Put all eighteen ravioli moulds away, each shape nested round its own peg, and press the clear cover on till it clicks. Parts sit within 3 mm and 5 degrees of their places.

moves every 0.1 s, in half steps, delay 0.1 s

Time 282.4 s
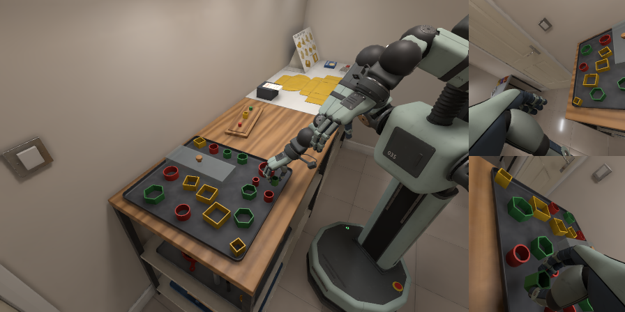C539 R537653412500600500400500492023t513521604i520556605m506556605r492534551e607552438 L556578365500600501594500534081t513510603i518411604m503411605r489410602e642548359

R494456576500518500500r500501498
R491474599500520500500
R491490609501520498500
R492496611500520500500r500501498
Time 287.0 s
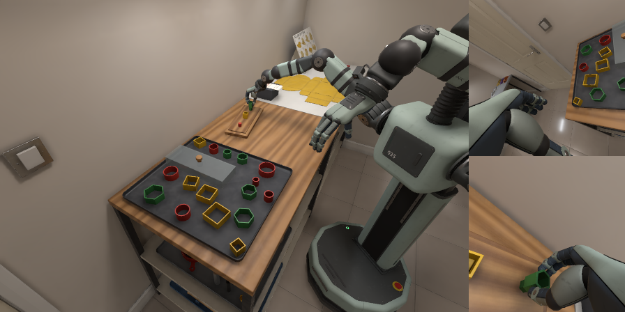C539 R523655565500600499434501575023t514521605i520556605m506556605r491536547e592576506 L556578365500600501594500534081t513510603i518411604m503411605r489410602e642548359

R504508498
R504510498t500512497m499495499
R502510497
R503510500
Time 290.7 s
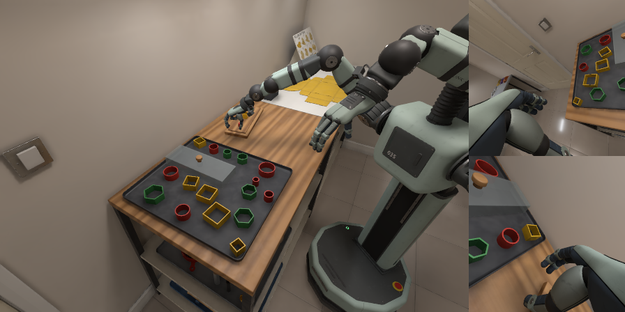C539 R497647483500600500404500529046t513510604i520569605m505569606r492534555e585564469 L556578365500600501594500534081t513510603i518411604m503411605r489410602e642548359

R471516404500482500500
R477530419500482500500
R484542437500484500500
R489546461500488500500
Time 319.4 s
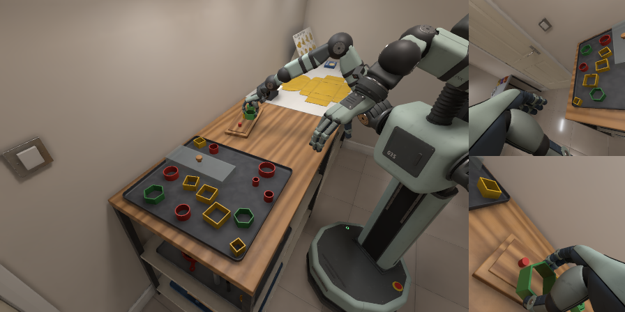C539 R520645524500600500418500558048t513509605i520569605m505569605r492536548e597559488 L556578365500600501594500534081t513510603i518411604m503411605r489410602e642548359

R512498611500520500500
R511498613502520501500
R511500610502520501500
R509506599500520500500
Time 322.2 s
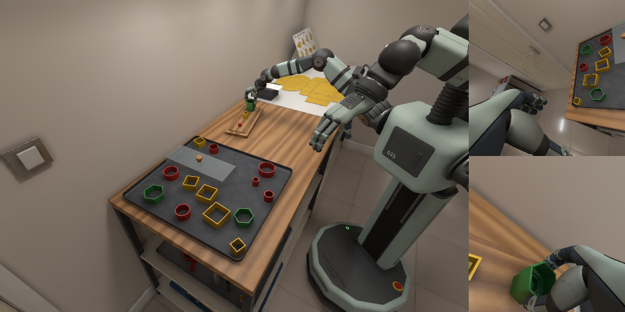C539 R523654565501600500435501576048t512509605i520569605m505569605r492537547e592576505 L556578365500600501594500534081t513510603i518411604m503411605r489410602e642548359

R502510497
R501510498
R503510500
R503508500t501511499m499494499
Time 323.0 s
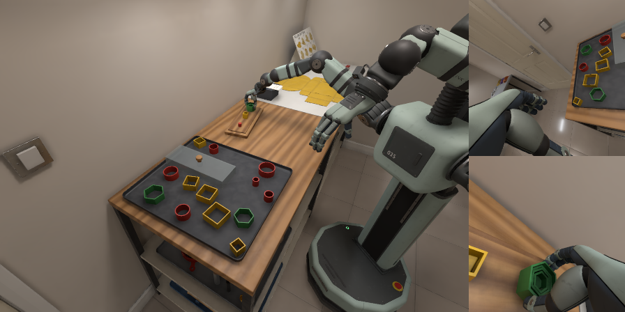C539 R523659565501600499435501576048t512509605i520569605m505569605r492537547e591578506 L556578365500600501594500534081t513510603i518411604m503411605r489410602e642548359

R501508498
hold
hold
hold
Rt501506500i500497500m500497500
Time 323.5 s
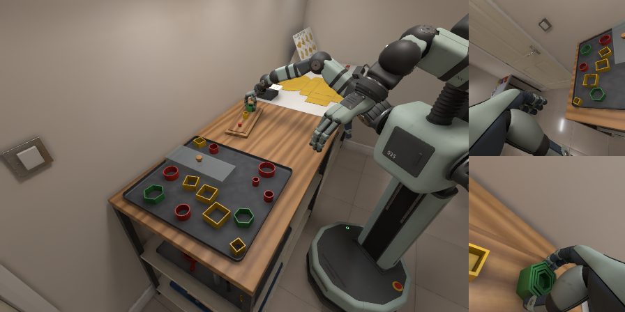C539 R523660565501600499435501576049t513508605i520569605m505569605r492537547e590579506 L556578365500600501594500534081t513510603i518411604m503411605r489410602e642548359

R504500498t500499500i500499500m500499500
Ri500501500m500501500
hold
R503498500t500499500i500502500m500501500
R503494500m500502500
R503478500t500495500i500505500m500505500
R502458497t500496500m500505500r500499504
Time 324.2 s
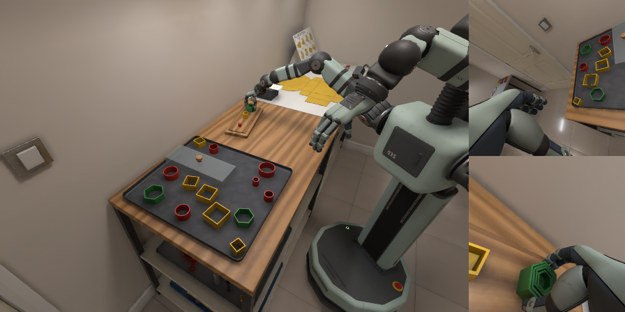C539 R523660565501600499435501576052t513506605i520571605m505571605r492537547e590579506 L556578365500600501594500534081t513510603i518411604m503411605r489410602e642548359

R503444490t500498500r500497505
R503442480500496500500t500502500i500498500m501498500r500497508
R502456451500492500500t500506500i500493500m501493500
R501474424500490500500t500509500i500490500m500490500
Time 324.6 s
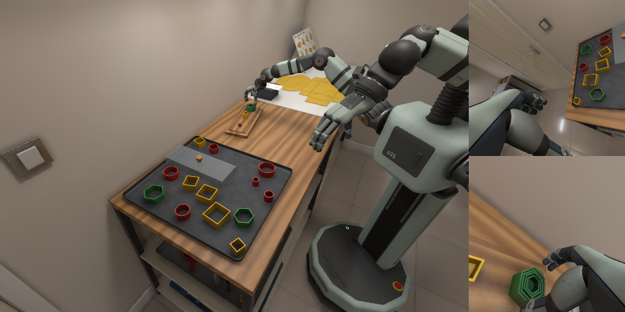C539 R523649562501600499434501575057t513504605i520574605m505574605r492533553e593571502 L556578365500600501594500534081t513510603i518411604m503411605r489410602e642548359

R499488403500488500500t500504500i500495500m500495500
R499494393500486500500t500504500i500496500m500496500
R500496389500484500500t500504500
R500498389500484500500m500498500
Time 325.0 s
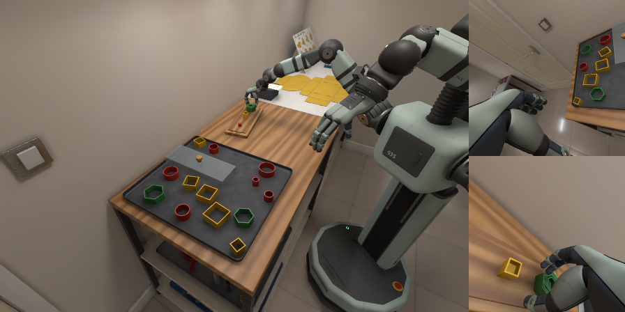C539 R523647542501600500427501569043t513510605i520566605m505566605r492533555e596562493 L556578365500600501594500534081t513510603i518411604m503411605r489410602e642548359

R499498388500484500500i500498500m500498500
R499498388499486502500t500507499i500496499m500496499r500501498
R500498389499486502500t500501500i500499500m500499500r500501500
R500498389500484500500i500501500m500501500r500500501
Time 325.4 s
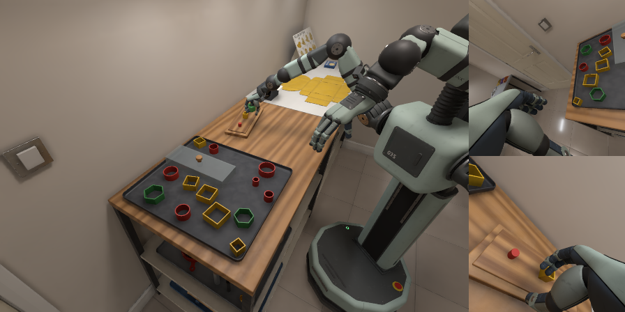C539 R522647521500600500421500561036t513515605i520563605m505564605r492534555e597557485 L556578365500600501594500534081t513510603i518411604m503411605r489410602e642548359

R499498388500484500500
R499498388500484500500
R500498389500486500500t500499500
R500498389500486500500
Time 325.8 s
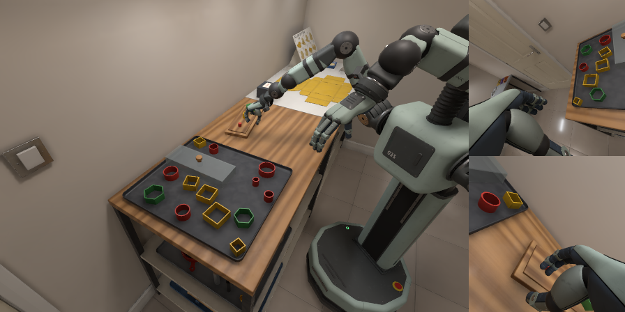C539 R521647495500600500414500551037t512515605i520564605m505564605r492534556e598553471 L556578365500600501594500534081t513510603i518411604m503411605r489410602e642548359

R500498389498484499500
R500498389500484500500
R500500389500484500500
R499500388500484500500
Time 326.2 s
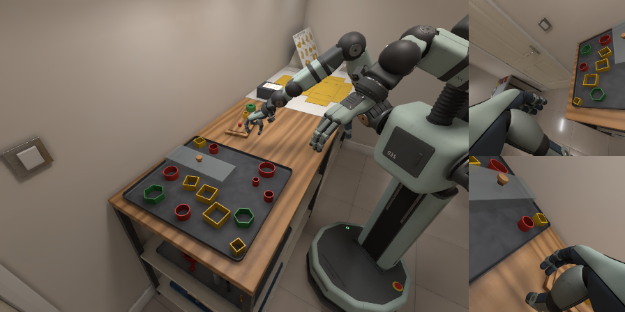C539 R521647475500600500409500542038t512514605i520564605m505565605r492534556e599552463 L556578365500600501594500534081t513510603i518411604m503411605r489410602e642548359

R499498388500486500500
R499498388500486500500
R500498389499484502500
R500498389499484502500
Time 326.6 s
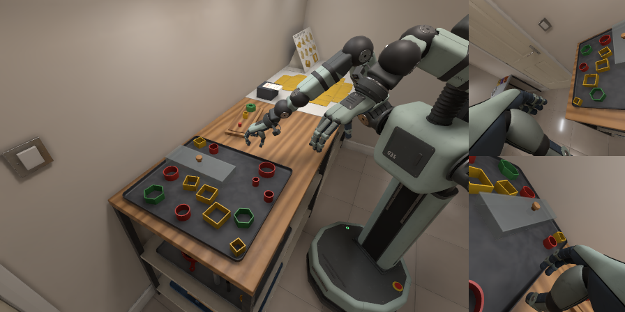C539 R520647449500600501405500531038t512514605i520564605m505565605r492534556e599553448 L556578365500600501594500534081t513510603i518411604m503411605r489410602e642548359

R499506390500484500500
R499516393500486500500
R500530409500486500500
R500542429500488500500
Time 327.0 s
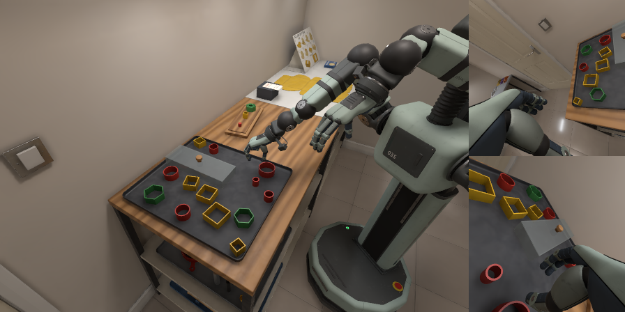C539 R520649429500600501402500522038t512514605i520564605m505565605r492534556e599556440 L556578365500600501594500534081t513510603i518411604m503411605r489410602e642548359

R500546457499490502500
R502540481499494502500
R504524495
R503508500
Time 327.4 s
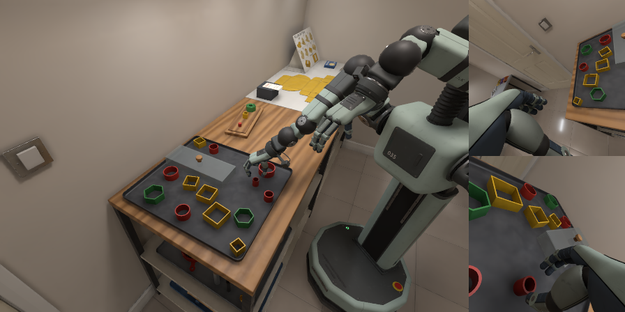C539 R520659418500600500401500515038t512514605i520564605m505565605r492534556e595563434 L556578365500600501594500534081t513510603i518411604m503411605r489410602e642548359

hold
hold
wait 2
R500498503
hold
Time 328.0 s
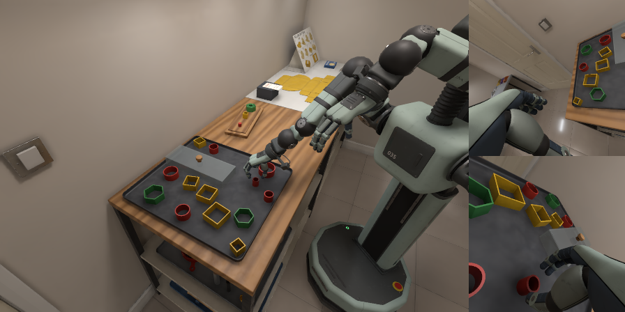C539 R520659418500600500401500515038t512514605i520564605m505565605r492534556e595563434 L556578365500600501594500534081t513510603i518411604m503411605r489410602e642548359

hold
hold
R503510500
R503524500t500502500i500499500m500498500
R503530500t500505500i500495500m500495500
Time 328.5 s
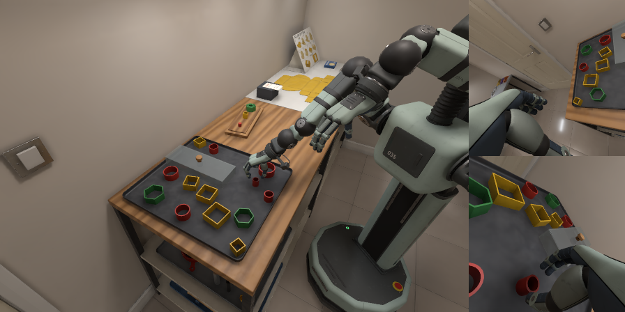C539 R520660419500600500401500515038t512514605i520564605m505565605r492534556e594564433 L556578365500600501594500534081t513510603i518411604m503411605r489410602e642548359

R502528501t500505500m500495500
R502516501t500505500i500495500m500495500
Rt500505500i500495500m500495500
Rt500504500i500495500m500495500
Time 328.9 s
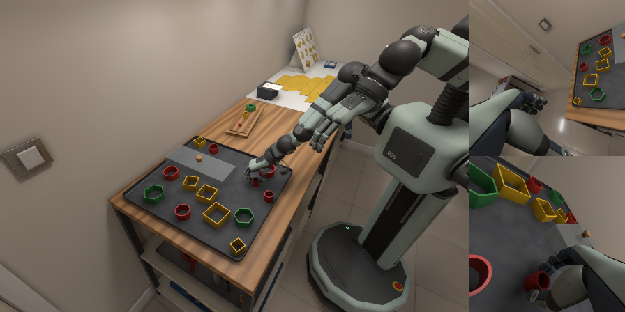C539 R520665419500600500401500515028t512519605i520559605m505559605r492534556e592566432 L556578365500600501594500534081t513510603i518411604m503411605r489410602e642548359

Rt500505500i500495500m500495500
Rt500501500i500499500m500499500
Rt501506498i500499499m500498499r500500499
R502496501t501511497i499497499m500497498r500500497
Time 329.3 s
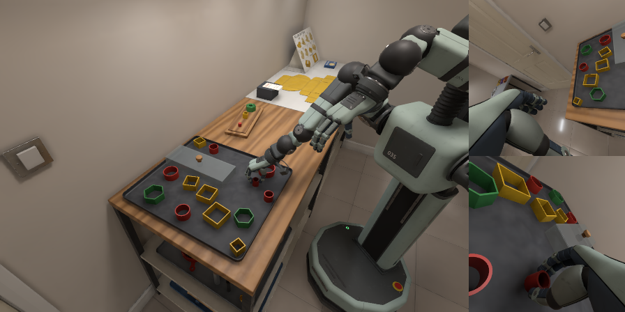C539 R520665419500600500401500515023t512521605i520556606m505556606r492534556e592566432 L556578365500600501594500534081t513510603i518411604m503411605r489410602e642548359

R502480501t501513497i499495499m500495498
R503460500t501511497
R503444500i499494498m499494498r500500498
R504436505r500500498
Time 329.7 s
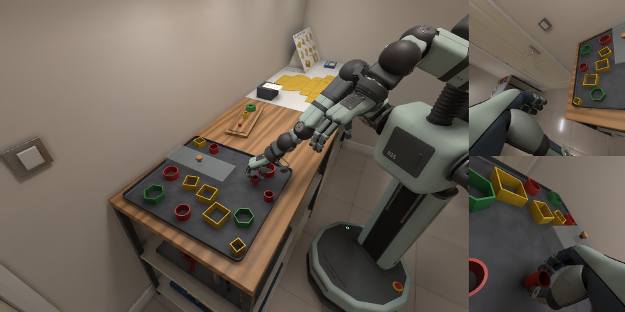C539 R520660419499600500401499515021t513523604i520556605m506556605r492534553e595563434 L556578365500600501594500534081t513510603i518411604m503411605r489410602e642548359

R498438532r500500498
R493450561
R490470588t500511497r500500498
R487484604
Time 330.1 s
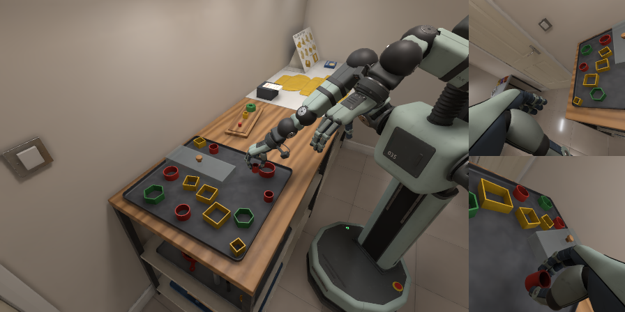C539 R519650425499600500401499515020t513523604i520556605m505555605r492534551e598557439 L556578364500600501594500534081t513510603i518411604m503411605r489410602e642548359

R488494613
R488496613r500501498
R488500613
R487498611500500500500
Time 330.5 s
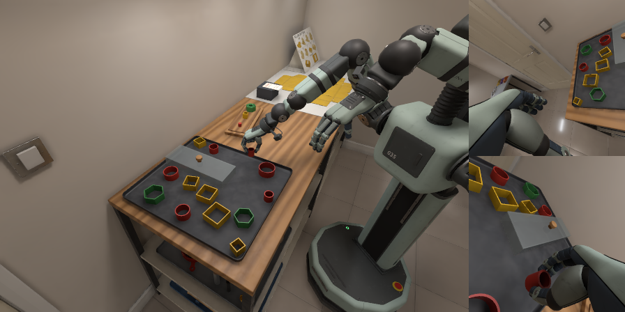C539 R516648447500600500401500515020t513523604i520556605m505555605r492534549e596555453 L556578365500600501594500534081t513510603i518411604m503411605r489410602e642548359

R487498611
R488498610r500501499
R488498610
R488496610
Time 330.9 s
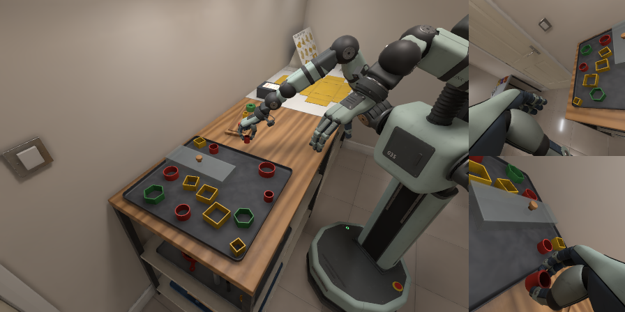C539 R512648474500600500401500515020t512523604i520556605m505555605r492535547e594556471 L556578365500600501594500534081t513510603i518411604m503411605r489410602e642548359

R488496610
R488498610
R488500610
R489502608
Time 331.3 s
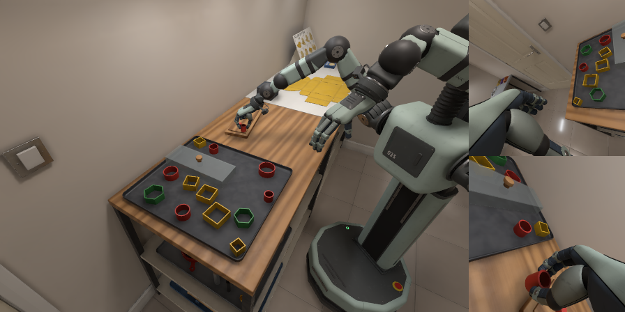C539 R510648494500600500401500515020t512523604i520556605m505555605r492536547e593559481 L556578365500600501594500534081t513510603i518411604m503411605r489410602e642548359

R491504599
R492510585
R495518562
R496522538
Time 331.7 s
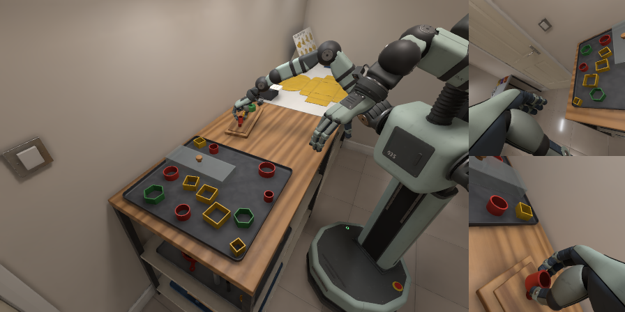C539 R507650517500600500401500515020t512523604i520556605m505555605r492536547e590568494 L556578365500600501594500534081t513510603i518411604m503411605r489410602e642548359

R499514517
hold
hold
R504498498
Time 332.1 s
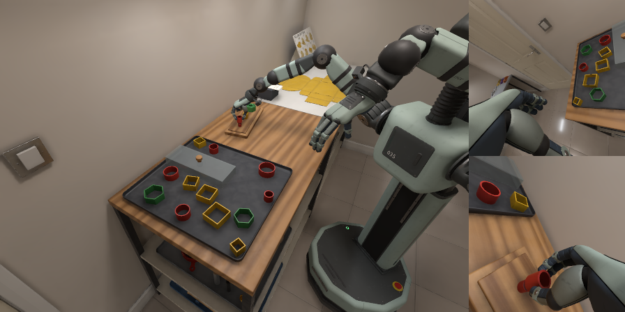C539 R506653520500600500401500515020t512523604i520556605m505555605r492536547e589570495 L556578365500600501594500534081t513510603i518411604m503411605r489410602e642548359

hold
hold
Rt499510498m501494498r500501500
R504498498
hold
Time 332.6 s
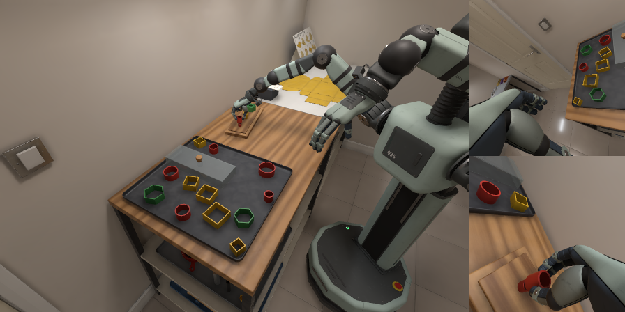C539 R506653520500600500401500515021t512522604i520556605m505555605r492536547e589570495 L556578365500600501594500534081t513510603i518411604m503411605r489410602e642548359

hold
Rt501512497
hold
R502498497503500500500
R504500495506500499500
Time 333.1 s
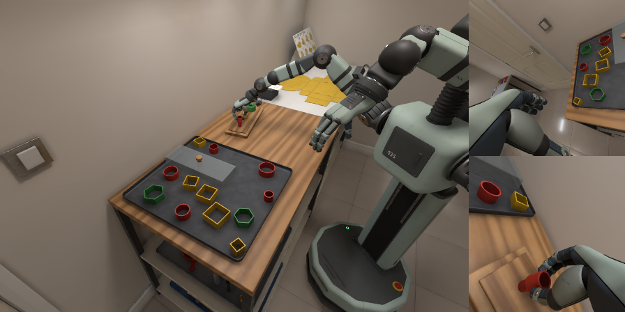C539 R506653520500600500401500515021t511522604i520555605m506555605r492536547e589570495 L556578365500600501594500534081t513510603i518411604m503411605r489410602e642548359

R504502495507500498500
R502506497
R502508497t502512497m499494498
R503508500
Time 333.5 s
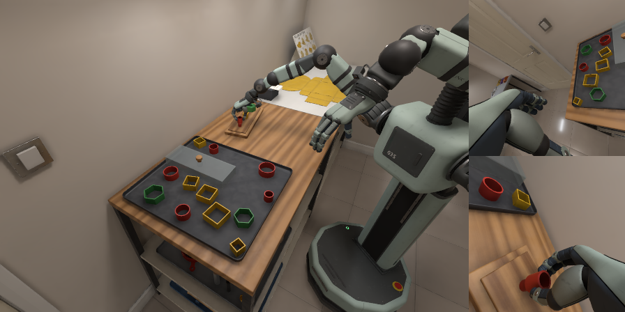C539 R506655520501600504401501515021t511522604i520555605m506555605r492536547e588570493 L556578365500600501594500534081t513510603i518411604m503411605r489410602e642548359

R503506500
R503506500
R502506497
R502508497
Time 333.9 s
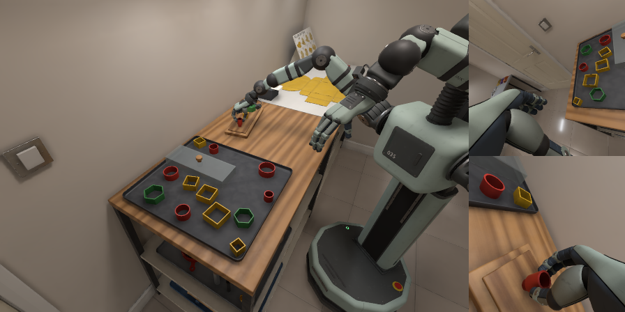C539 R506656520501600503401501515020t512522604i520555605m505555605r492536547e588571494 L556578365500600501594500534081t513510603i518411604m503411605r489410602e642548359

R501508498
R503508500
R503506500
R504508498
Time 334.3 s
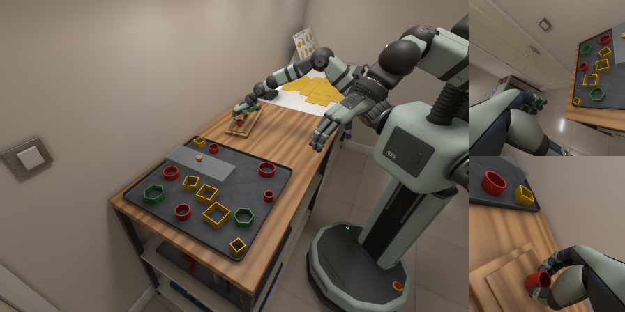C539 R506659520501600503401501515020t512522604i520555605m505555605r492536547e587572494 L556578365500600501594500534081t513510603i518411604m503411605r489410602e642548359

hold
hold
R503498500
hold
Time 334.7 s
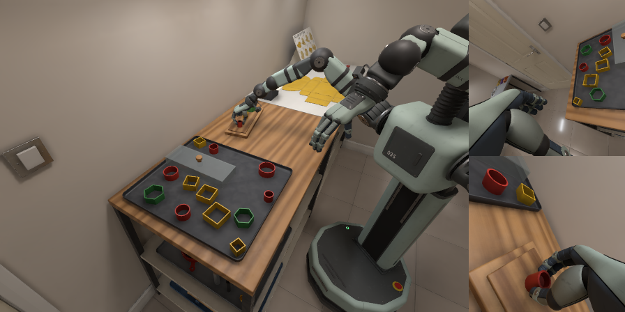C539 R506660520501600503401501515020t512522604i520555605m505555605r492536547e587572494 L556578365500600501594500534081t513510603i518411604m503411605r489410602e642548359

hold
R503500500t501506499i500498500m500497499
Rt499500500i500499500m500499500
Rt500499500i500501500m500501500
Rm500501500
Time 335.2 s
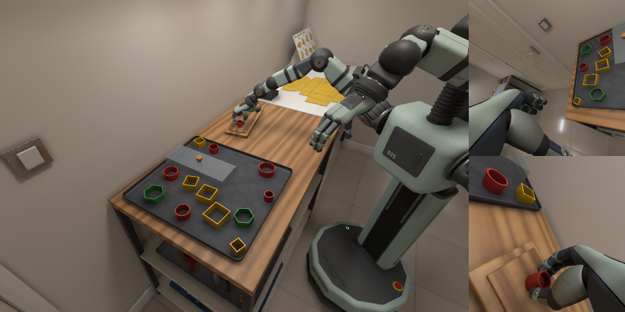C539 R506660520501600503401500515022t512521605i520556605m505556605r492536547e587572494 L556578365500600501594500534081t513510603i518411604m503411605r489410602e642548359

Rt500499500i500501500m500501500
R503496500i500502500m500502500
R504478498t500495500i500505500m500505500
R502458497t501495500i500506500m500506500r500499504
R503444490500498500500
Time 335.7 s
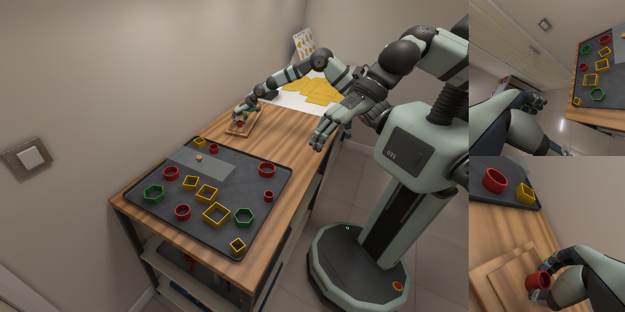C539 R506659520501600503401501515027t512519605i520559605m505559605r492536547e587572494 L556578365500600501594500534081t513510603i518411604m503411605r489410602e642548359

R506442479500496500500t501500500i500500501m500501500r500499504
R513456454499494502500t500498500i500503501m500503500r500499504
R518474425499492502500t500494500i500506500m500506500r500499504
R522486403500488500500
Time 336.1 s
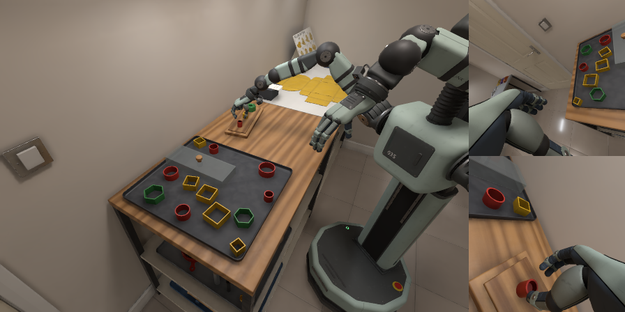C539 R508648513500600503401500512036t512515605i520564606m505564605r492535553e592563489 L556578365500600501594500534081t513510603i518411604m503411605r489410602e642548359

R524492394500486500500r500499502
R523496392500486500500
R523500392498488499500
R523498392498488499500
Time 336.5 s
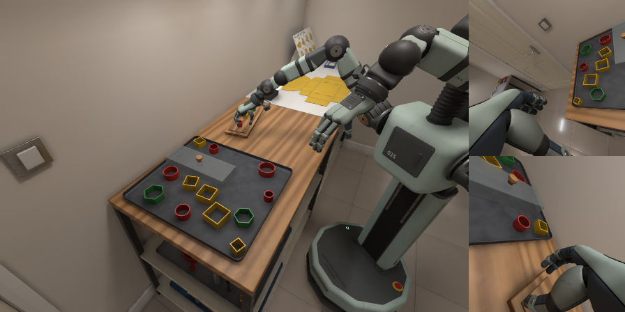C539 R511647494500600503400500503046t512510605i520569605m505569605r492534555e594558481 L556578365500600501594500534081t513510603i518411604m503411605r489410602e642548359

R525498390497488500500
R525498390499486502500
R525498390500486500500
R523498392500486500500
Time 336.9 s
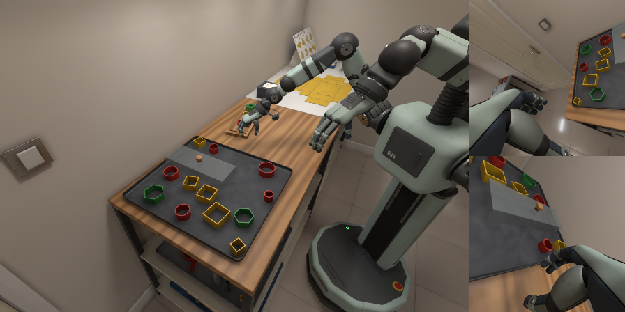C539 R517647469500600502400500493046t512510605i520569605m505569605r492534555e597553468 L556578365500600501594500534081t513510603i518411604m503411605r489410602e642548359

R523498392498488499500
R525500390498488499500
R525498390498486499500
R523498392499486502500
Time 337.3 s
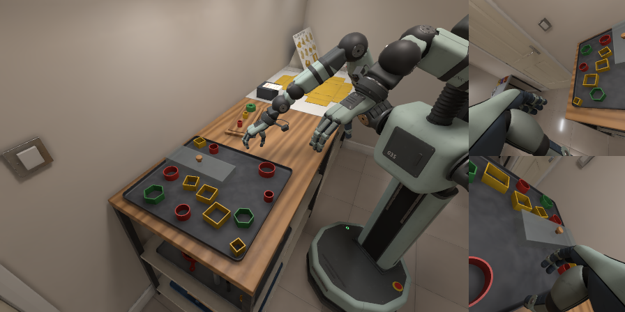C539 R521647449500600502401500485046t512510605i520569605m505569605r492534555e599552460 L556578365500600501594500534081t513510603i518411604m503411605r489410602e642548359

R523498392499488502500
R523498392498488499500
R523500392498486499500
R523506392499486502500
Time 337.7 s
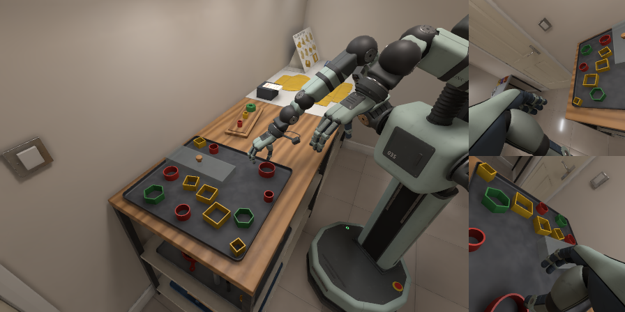C539 R525647426500600501403500476046t512510605i520569605m505569605r492534555e601552449 L556578365500600501594500534081t513510603i518411604m503411605r489410602e642548359

R523516396499488502500
R522530410498488499500
R516542431498490499500
R510546457500492500500
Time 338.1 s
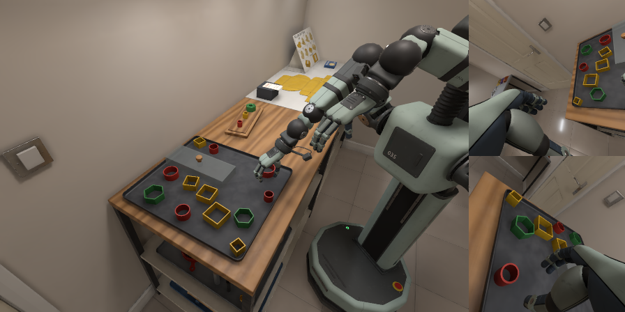C539 R530652403500600500406501466046t512510605i520569605m505569605r492534555e601557436 L556578364500600501594500534081t513510603i518411604m503411605r489410602e642548359

R505542481499494502500
R504526495
hold
hold
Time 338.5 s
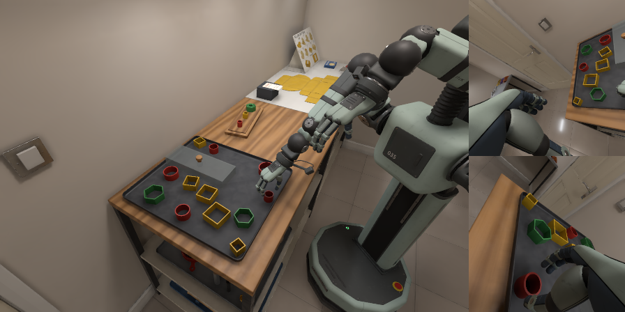C539 R531659399500600500407500463046t512510605i520569605m505569605r492534555e598560433 L556578365500600501594500534081t513510603i518411604m503411605r489410602e642548359

hold
hold
hold
hold
R500498503
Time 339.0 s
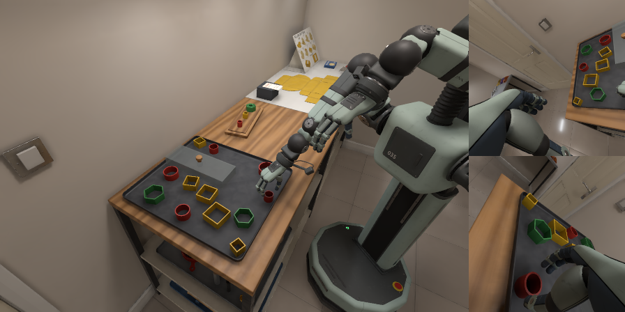C539 R531659399500600500407500463046t512510605i520569605m505569605r492534555e598560433 L556578365500600501594500534081t513510603i518411604m503411605r489410602e642548359

hold
hold
hold
R501510498
R501524498t500503500i500498500m500498500
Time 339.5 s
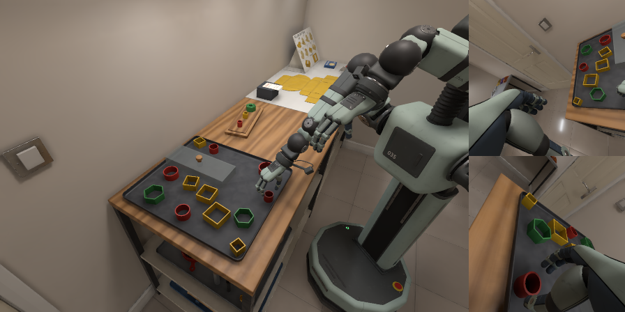C539 R530660399500600500407500463046t512510605i520569605m505569605r492534555e597561433 L556578365500600501594500534081t513510603i518411604m503411605r489410602e642548359

R501530498t500506500i500495500m500495500
R502526501i500495500m500495500
R502516501t500505500i500495500m500495500
Rt500505500i500495500m500495500
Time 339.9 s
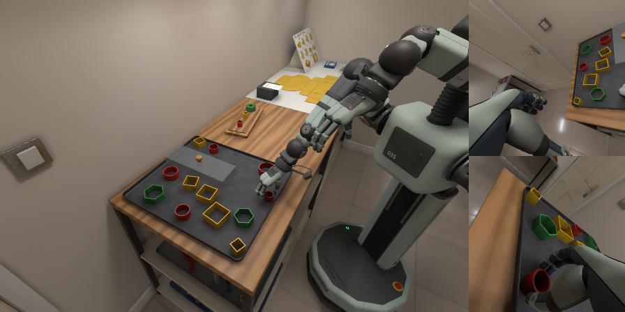C539 R530665399500600500407500463036t512515605i520563605m505563605r492534555e595564432 L556578365500600501594500534081t513510603i518411604m503411605r489410602e642548359

R503500500i500495500m500495500
Rt500505500i500495500m500495500
Rt500502500i500499500m500499500
Rt501507499i499498500m500498499r500500499
Rt501512497i499496499m500496498r500500497
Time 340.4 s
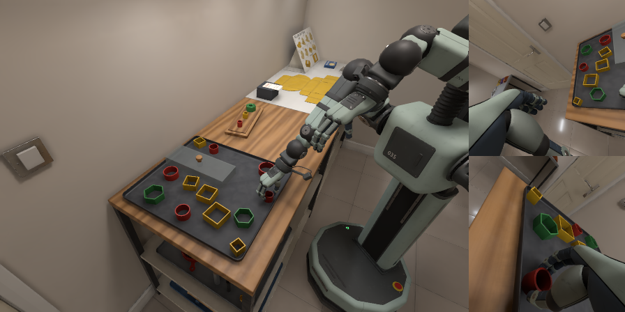C539 R530665399500600500407500463031t512517605i520560606m505560606r492534555e595564432 L556578365500600501594500534081t513510603i518411604m503411605r489410602e642548359

Rt501513497i499495499m500495498
R502488501t501513497i499493498m500493498
R502470501r500500498
R503452500r500500498
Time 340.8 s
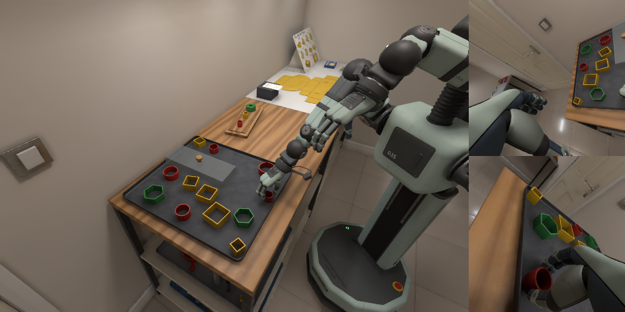C539 R530664399500600500407500463029t513519605i520560605m505560605r492534552e596562432 L556578365500600501594500534081t513510603i518411604m503411605r489410602e642548359

R503438500r500500498
R500432513500504500500
R495432536500508500500r500500498
R490446565500510500500
